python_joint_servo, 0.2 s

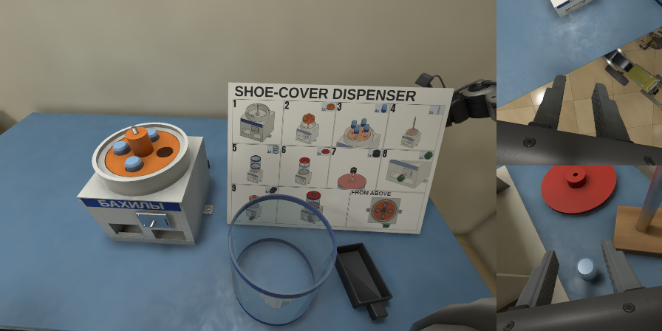R joints 82 83 -103 65 -27 60 -91, 466 -510 96, 53 56 -64, 72 -69 0, 48. L joints 132 61 -97 117 -57 98 -4, 340 218 332, 8 -15 -98, -89 -46 0, 30. Torso joints 300. Base. Head -20 44. Camera 117 -28 457, 67 -25 -70, -34 -94 0
right.servo_j([1.432, 1.447, -1.797, 1.127, -0.472, 1.041, -1.580])
right.gripper.move(0.048)
left.servo_j([2.311, 1.070, -1.687, 2.034, -0.992, 1.705, -0.063])
left.gripper.move(0.030)
torso.move(0.300)
base.move(0.000, 0.000, 0.000)
head.move(-0.350, 0.769)

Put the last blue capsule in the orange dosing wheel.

right.servo_j([1.391, 1.428, -1.803, 1.104, -0.428, 1.026, -1.627])
